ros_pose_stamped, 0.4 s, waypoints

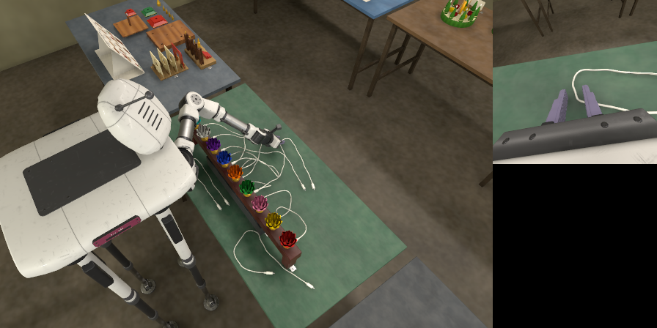R 851 120 822, 71 4 -70, 6 -100 1, 29. Base. Camera 63 -723 2248, 32 47 -82, 81 -58 -2
pose: {position: {x: 0.8514, y: 0.1201, z: 0.8219}, orientation: {x: -0.922, y: -0.031, z: -0.386, w: 0.008}}
gripper: {position: 0.0290}
base: {forward: 0.0000, left: 0.0000, turn_left: 0.000}

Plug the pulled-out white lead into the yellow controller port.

pose: {position: {x: 0.8632, y: 0.0946, z: 0.8977}, orientation: {x: -0.867, y: 0.141, z: -0.475, w: -0.053}}
